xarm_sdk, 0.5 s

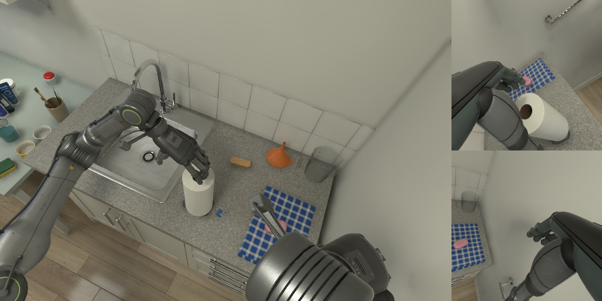R 707 44 631, 0 0 -100, 100 0 0, 114, tips 18 -13 147, 25 124 148, 5 125 149, -15 125 145, -33 123 122. L 579 466 329, 2 1 -100, -71 70 -1, 114, tips 18 18 144, 25 -129 146, 5 -130 146, -15 -130 142, -33 -127 119. Camera 508 31 1088, 26 50 -83, 93 -35 7
right.set_servo_cartesian([707.0, 44.5, 630.7, -179.9, 0.1, 90.0])
right.set_gripper_position(850)
right.move_thumb(17.7, -12.7, 147.0)
right.move_index(25.1, 124.1, 148.4)
right.move_middle(4.7, 124.6, 149.1)
right.move_ring(-14.9, 125.1, 144.7)
right.move_little(-33.4, 122.9, 122.4)
left.set_servo_cartesian([579.0, 465.7, 328.8, -179.5, 1.1, -134.8])
left.set_gripper_position(850)
left.move_thumb(17.7, 18.3, 144.1)
left.move_index(25.0, -128.9, 145.6)
left.move_middle(4.7, -129.5, 146.2)
left.move_ring(-14.5, -129.8, 142.1)
left.move_little(-33.3, -127.4, 119.1)

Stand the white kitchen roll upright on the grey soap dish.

right.set_servo_cartesian([709.0, 44.0, 629.6, -179.8, 0.2, 90.0])
left.set_servo_cartesian([568.5, 465.1, 336.8, -179.6, 0.6, -134.8])
left.move_thumb(17.5, 18.1, 144.2)
left.move_index(25.0, -129.4, 145.6)
left.move_middle(4.7, -129.6, 146.2)
left.move_ring(-14.5, -130.0, 142.0)
left.move_little(-33.2, -127.5, 119.1)
